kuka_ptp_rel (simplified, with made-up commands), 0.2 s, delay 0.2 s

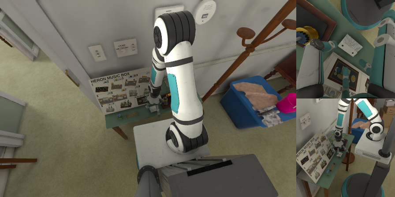R joints -7 37 136 -2 7 -72, 393 42 64, 0 -1 -100, 16 99 -1, 81, tips 0 -48 147, 111 -36 131, 28 39 147, -28 40 147, -112 -36 129. Torso joints 767. Camera 5 174 915, 46 -10 -88, -21 -98 0

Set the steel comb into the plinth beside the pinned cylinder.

PTP_REL {A1 0.08, A2 0.76, A3 -0.28, A4 0.14, A5 -0.48, A6 -0.22}
GRIP(81.5)
